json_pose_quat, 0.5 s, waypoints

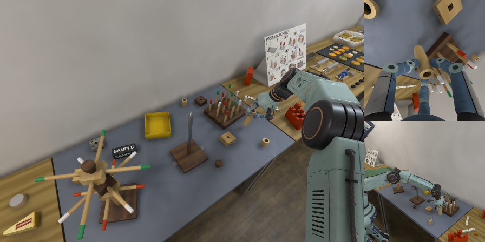R 697 -4 120, 19 32 -93, 47 80 37, 25, tips 0 -21 146, 18 10 146, -18 10 146. Base. Head 11 48. Camera 50 225 721, 65 13 -75, 19 -98 0
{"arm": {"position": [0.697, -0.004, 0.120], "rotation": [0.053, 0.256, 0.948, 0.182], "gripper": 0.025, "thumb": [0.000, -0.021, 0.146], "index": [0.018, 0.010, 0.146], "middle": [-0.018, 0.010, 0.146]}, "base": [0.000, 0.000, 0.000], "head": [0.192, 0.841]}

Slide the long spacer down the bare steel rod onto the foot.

{"arm": {"position": [0.619, 0.098, 0.263], "rotation": [0.032, 0.207, 0.964, 0.161], "gripper": 0.010, "thumb": [0.000, -0.009, 0.141], "index": [0.002, 0.002, 0.138], "middle": [-0.002, 0.002, 0.138]}}
